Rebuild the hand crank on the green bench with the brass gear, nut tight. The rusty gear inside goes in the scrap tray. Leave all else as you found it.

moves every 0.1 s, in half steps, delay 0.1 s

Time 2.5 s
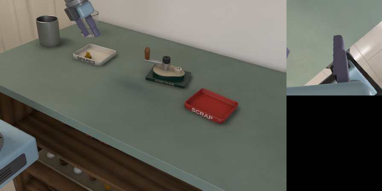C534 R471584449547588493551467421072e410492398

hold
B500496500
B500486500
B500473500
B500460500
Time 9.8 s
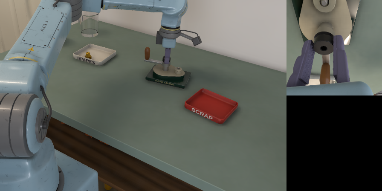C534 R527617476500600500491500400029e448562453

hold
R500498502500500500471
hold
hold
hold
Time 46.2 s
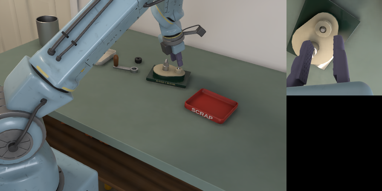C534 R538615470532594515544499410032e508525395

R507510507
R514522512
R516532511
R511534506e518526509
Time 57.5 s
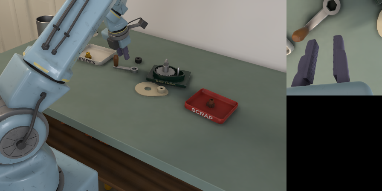C534 R490616481523594524572500430024e494520406

R409500559502476498500e467520553
R409500559502476498500e465522553
R411502559504478499500e462522551
R415504556504480499500e462524549
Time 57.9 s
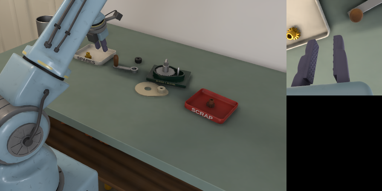C534 R469616495519594529583500445024e486524418

R433512545502482498500e469526542
R462526525502490498500e483524531
R485526509502496500500
R494512503
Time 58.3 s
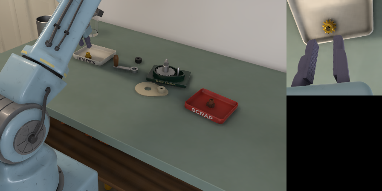C534 R455619504517593533589500455024e480530427

hold
R500500500
hold
R505504503
R510512510
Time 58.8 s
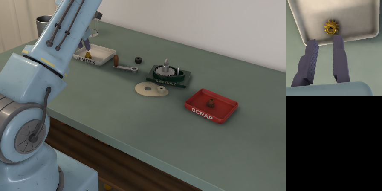C534 R454621505517593534590500456024e480530428

R512520512
R510526510
R505526507
R502522502
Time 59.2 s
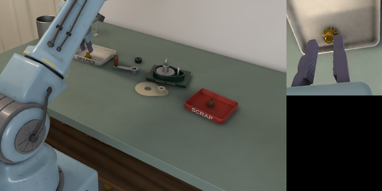C534 R457625507516593534590500456024e480534430

R498514500500500500492
R496506501
R496502503
hold
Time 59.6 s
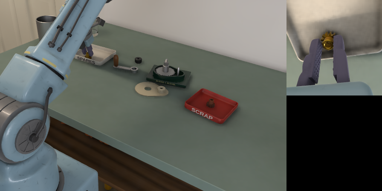C534 R456628507516593534590500456016e480535432

R500500500
R500500500500500500484
hold
hold
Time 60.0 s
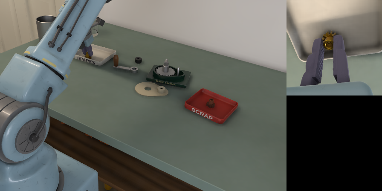C534 R456628508516593534590500456015e480536432

hold
hold
hold
R500482500
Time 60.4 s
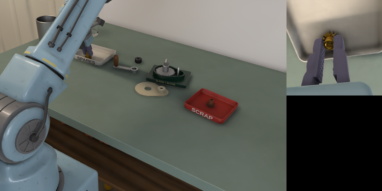C534 R456628508516593534590500456014e480536432

R502460500
R506434497500502500500
R513418494498504500500
R538422485498512500500e517464456
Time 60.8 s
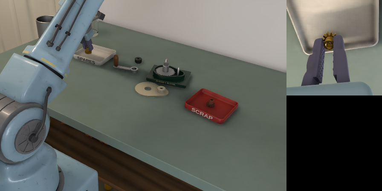C534 R457620507517593533590500456014e480531428

R567440476498520502500e528470452
R588468468498524502500e533476456
R593488463498526502500
R601498462496528501500
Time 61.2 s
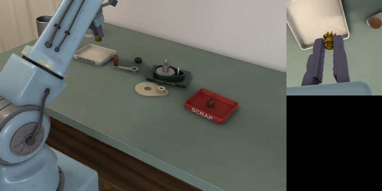C534 R469607502520593530583500445014e485524419

R599500462498528500500
R597500462498530500500
R597500462498528500500e531498468
R597500464500528500500e533500470
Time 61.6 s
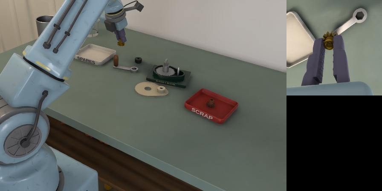C534 R491607493525594524569500428014e491521411

R599502462500528498500e529500470
R597500462500528498500
R597500462500528498500
R599498462502528498500
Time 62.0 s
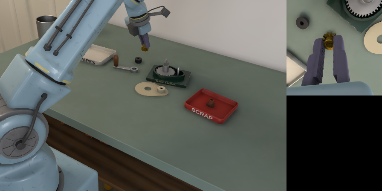C534 R513607485529594518552500415014e498522404

R595502463501528496500
R589514466501526496500
R574526471502522498500e531522490
R547536481502514498500
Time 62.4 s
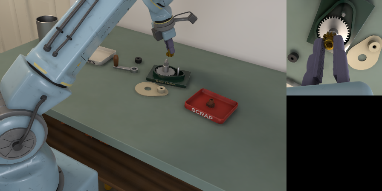C534 R533608477535593512533500406014e503523400

R519540493
R502526500
R500508500500500500500
hold
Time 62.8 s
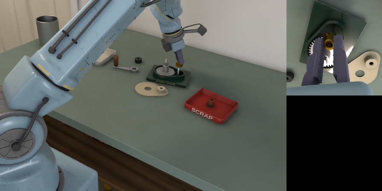C534 R540615474536593510527500404014e507527401

hold
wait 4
R498500500
hold
hold
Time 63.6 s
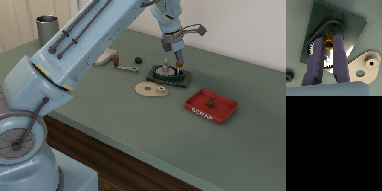C534 R540615474536593510527500404014e507527401

hold
R500508500
R500518500
R500524500
R500524500
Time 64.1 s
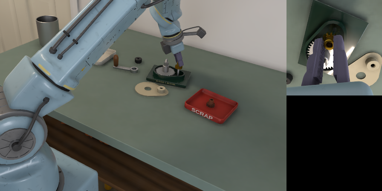C534 R540618474536593510527500404014e507528401

R500526500
R500526500
R500524500
R500520500
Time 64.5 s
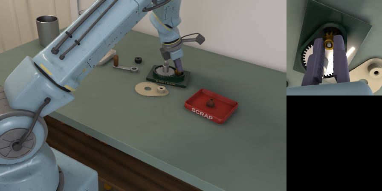C534 R540623474536593510527500404014e508530403

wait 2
R500502500
hold
R500502500500500500510
R500502500500500500508
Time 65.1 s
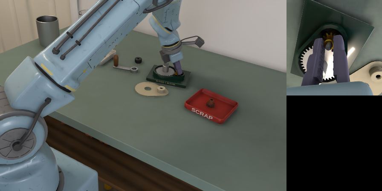C534 R540625474536593510527500404014e509532404

hold
hold
R500498502
R500484500
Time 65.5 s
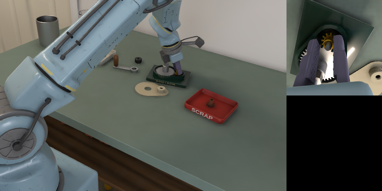C534 R540625474536593510527500404022e509532404

R499464496500500500511
R493442485500498500500
R483430471500494502500
R467444451500490502500e482446442
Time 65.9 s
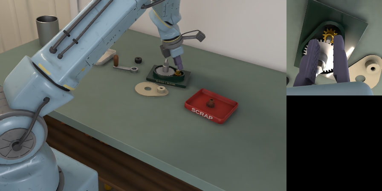C534 R539618473536593510528500404022e506527401

R455468431498486502500
R452494423498486502500
R450514424498486502500
R458542436498488502500
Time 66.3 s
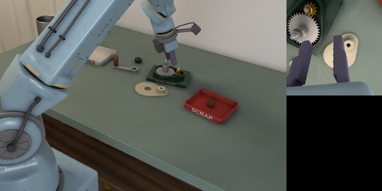C534 R530610459534593513537500407033e501515388

R470564457500490502500
R484562478e518518511
R494546491
R500526498
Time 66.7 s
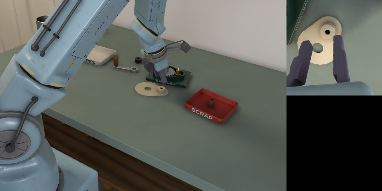C534 R523621449532594516543500410033e501514386

hold
hold
hold
R507514505
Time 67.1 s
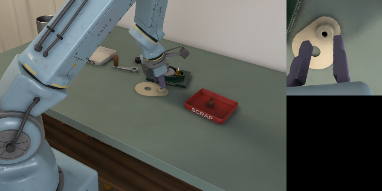C534 R523625449532594516543500410033e503516388

R511526506498502500500
R509530506
R503526504500500500495
R500518502
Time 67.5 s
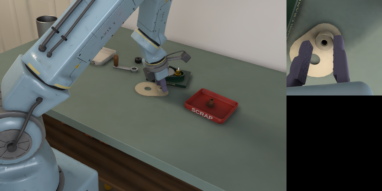C534 R525629450532594514542500409033e505519390

R499506504
hold
hold
R500500500500500500472
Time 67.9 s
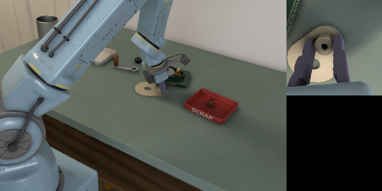C534 R525631451532594515543500409028e506521392

hold
hold
hold
hold
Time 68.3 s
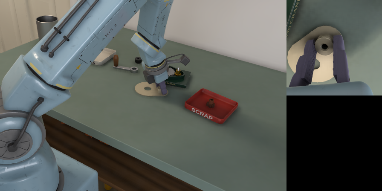C534 R525631451532594515543500409026e506521392

hold
R500478500
R500454502
R508428509
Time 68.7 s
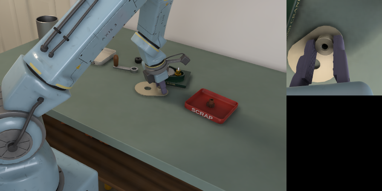C534 R525630451531594515542500409026e505520391

R518416523e484474468
R531428547e502498489
R547452567e517522517
R555476580500498500500e527538536
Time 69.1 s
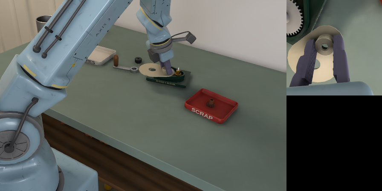C534 R528613456532594515543500409026e502515386

R552490576e528546544
R541504558
R524512532
R510508512
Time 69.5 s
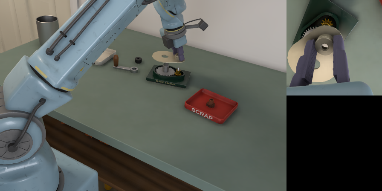C534 R539611471531594515543500410026e508524394

R503502504
hold
hold
R500508500
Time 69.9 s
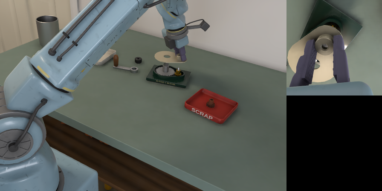C534 R541611473531594515543500410026e508526396

R500518500
R500530500
R500536500
R500532500
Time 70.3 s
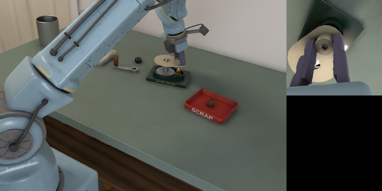C534 R541616473531594515543500410026e509527397

R500526500
R500522498
R500522498
R500518500
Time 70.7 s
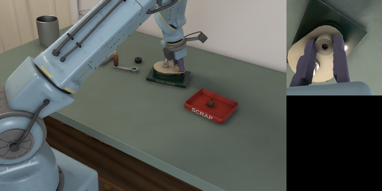C534 R541622473531594515543500410026e511530399

R500516500
hold
hold
hold
R500504500500500500510
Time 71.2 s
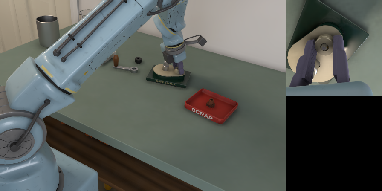C534 R541624473531594515543500410026e511531400

R500504500500500500505
hold
hold
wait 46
R500490500
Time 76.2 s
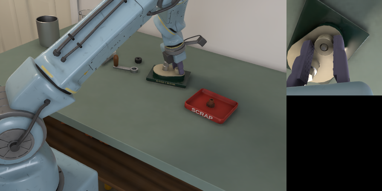C534 R541625473532594515543500410031e511531400

R502472498
R490452500501506504509
R470440505501514508500e483474487
R450448513500522514500
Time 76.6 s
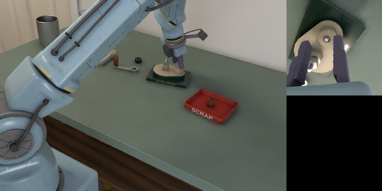C534 R539617473530594514540501408039e510528398

R437474513501528518500
R432492516499532518500
R432498516499534518500
R430500517499532518500
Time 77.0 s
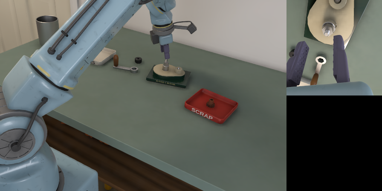C534 R525612476520597509519505402040e505525400

R429502515497532519500
R431504514497534517500
R430508517495534517500e490510526
R431524514495532515500
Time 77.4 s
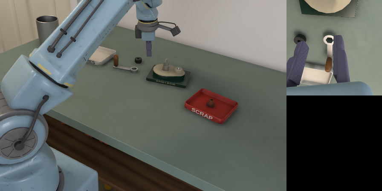C534 R510612480509600504492505400040e502525405

R441550513494528513500
R455564510496522511500
R479560506
R494542501
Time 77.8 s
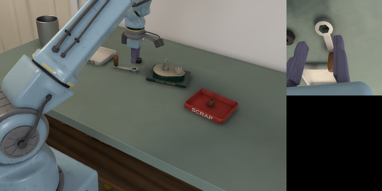C534 R499623483500600500474500403040e501531412

R500518500500500500500
hold
hold
hold
R500512500
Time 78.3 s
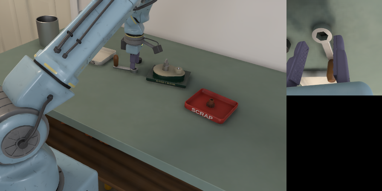C534 R498627482500600500473500404040e502533414

R500524502500502500500
R500528502
R500526502500502500493
R500516502
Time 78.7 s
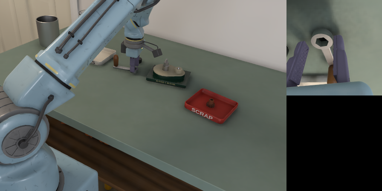C534 R498631483500600500473500404040e502535416

R501506504
hold
R500500502
R500500502500500500467
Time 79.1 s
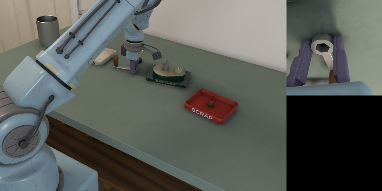C534 R499633483500600500472500404033e503537417

hold
hold
hold
hold
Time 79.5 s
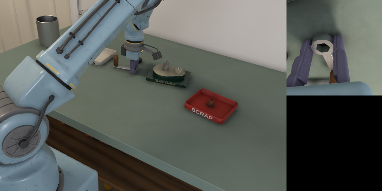C534 R499633484500600500472500404031e503537417

hold
R500478500
R502452500
R513424496e497466470
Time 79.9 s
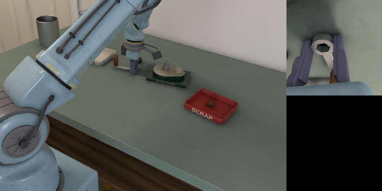C534 R499631484500600500472500404031e502536416

R531414490
R560426483
R584452479500502500500
R597476475
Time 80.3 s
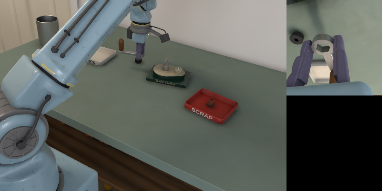C534 R506615481500600500472500404031e502529409

R595488473500502500500
R568502482
R541512491
R517510495
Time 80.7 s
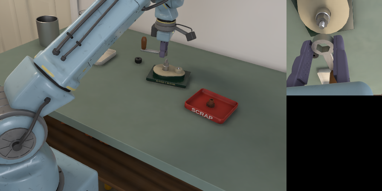C534 R524612476500600500471500404031e508530403

hold
hold
hold
R500508500500504500500
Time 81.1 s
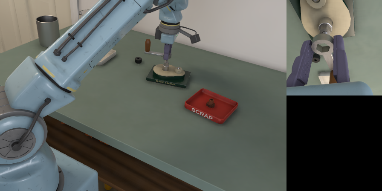C534 R527613475500600500471500404031e509531403

R500516500500506500500
R500524500
R500528500
R500524500e511514502
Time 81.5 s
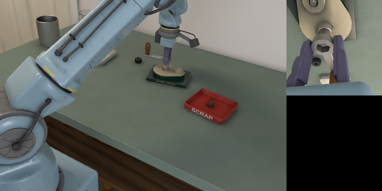C534 R527617475500600500468500405031e509532404

R500516500
R500510500
R500508500
R500506500
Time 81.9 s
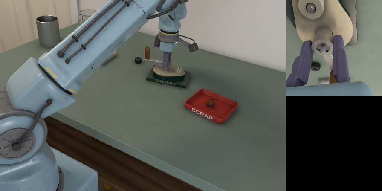C534 R527620475500600500468500405031e511534404

hold
hold
R500500500500500500510
R500500500500500500509
hold
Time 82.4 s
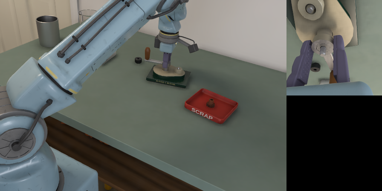C534 R527621475500600500468500405033e511535404

hold
R500492500
R500474498
R493450505500496500496
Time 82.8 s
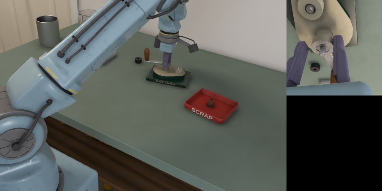C534 R527620475500600500468500405040e511534404

R481428520500490500500
R466432539500480500500
R455458553500470500500
R448482562500466500500
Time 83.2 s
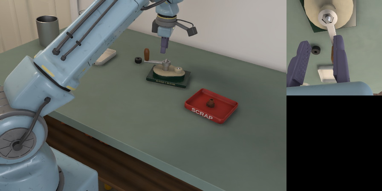C534 R522607479500600500476500403036e506529405

R445496565500466500500
R444510563500466500500
R448530562500466500500e484542556
R458554550500472500500e494550548
